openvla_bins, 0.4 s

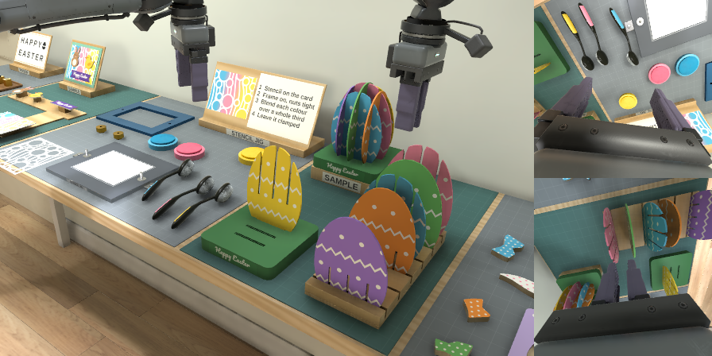R 226 -92 788, -5 91 42, -60 31 -74, 17. L -146 -178 965, -1 89 46, -39 -43 81, 94. Base. Camera 491, 1 -89 -46

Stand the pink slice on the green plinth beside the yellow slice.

152 140 134 129 129 127 47 128 128 128 128 128 128 255 128 128 128
